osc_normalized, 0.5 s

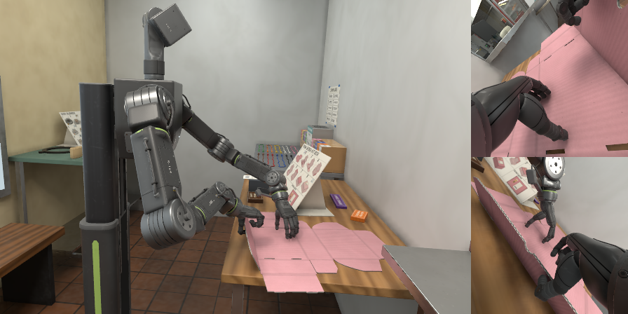R 384 -46 60, 26 10 -96, 89 35 28, 27, tips 15 10 91, 14 62 92, 5 37 59, -8 33 52, -18 33 47. L 510 54 14, 1 -2 -100, -31 95 -2, 71, tips 12 4 104, 18 -81 105, 4 -81 105, -10 -81 102, -24 -81 89. Base. Camera 234 -1055 503, 8 98 -19, 100 -7 4

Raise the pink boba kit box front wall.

[0.329, 0.084, -0.034, 0.000, 0.000, 0.000, 0.21, -0.010, 0.001, -0.014, 0.000, 0.000, 0.000, 0.000, -0.001, 0.007, 0.000, -0.003, 0.015, -0.005, -0.001, 0.006, 0.000, 0.000, 0.000, 0.000, 0.000, 0.000, -0.40, 0.003, -0.008, -0.001, 0.000, 0.000, 0.000, 0.000, 0.000, 0.000, 0.000, 0.000, 0.000, 0.000, 0.000, 0.000, 0.000, 0.000, 0.000]
